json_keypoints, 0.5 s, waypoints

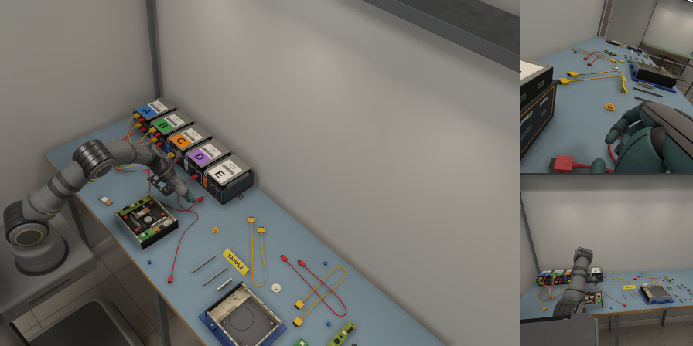R 563 -82 43, 46 -16 -87, -25 -97 4, 11, tips 14 23 91, 14 57 92, 5 36 62. Base. Camera -29 -872 1203, 54 44 -72, 71 -70 10
{"arm": {"points": [508.1, -62.5, 148.1, 567.2, -66.6, 42.6, 559.3, -96.8, 44.0], "thumb": [14.4, 22.6, 90.9], "index": [14.4, 56.7, 91.5], "middle": [5.3, 36.1, 62.3]}, "base": [0.0, 0.0, 0.000]}

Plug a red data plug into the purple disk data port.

{"arm": {"points": [499.6, -59.8, 154.5, 558.2, -64.8, 48.9, 550.8, -93.1, 50.2], "thumb": [14.8, 24.0, 90.5], "index": [14.5, 54.7, 92.5], "middle": [5.3, 37.1, 62.2]}, "base": [0.0, 0.1, 0.000]}
